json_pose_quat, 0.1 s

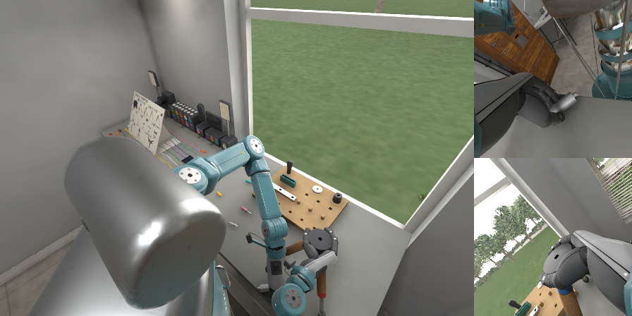R 421 228 233, 8 99 -9, 100 -9 -3, 35, tips 16 21 123, 24 74 124, 7 68 124. L 284 150 21, 0 0 -100, -5 100 0, 22, tips 15 -27 124, 24 -65 125, 7 -64 125. Base. Camera 215 -142 863, -4 76 -65, 100 0 -6
{"right": {"position": [0.421, 0.228, 0.233], "rotation": [0.464, -0.549, -0.492, -0.492], "gripper": 0.035, "thumb": [0.016, 0.021, 0.123], "index": [0.024, 0.074, 0.124], "middle": [0.007, 0.068, 0.124]}, "left": {"position": [0.284, 0.150, 0.021], "rotation": [0.001, 0.025, -1.000, 0.001], "gripper": 0.022, "thumb": [0.015, -0.027, 0.124], "index": [0.024, -0.065, 0.125], "middle": [0.007, -0.064, 0.125]}, "base": [0.000, 0.000, 0.000]}

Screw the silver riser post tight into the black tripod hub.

{"right": {"position": [0.421, 0.228, 0.232], "rotation": [0.461, -0.548, -0.494, -0.493], "gripper": 0.020, "thumb": [0.015, 0.039, 0.120], "index": [0.023, 0.063, 0.123], "middle": [0.006, 0.060, 0.121]}, "left": {"position": [0.284, 0.150, 0.022], "gripper": 0.021, "thumb": [0.015, -0.026, 0.124], "index": [0.024, -0.061, 0.125], "middle": [0.007, -0.063, 0.125]}}
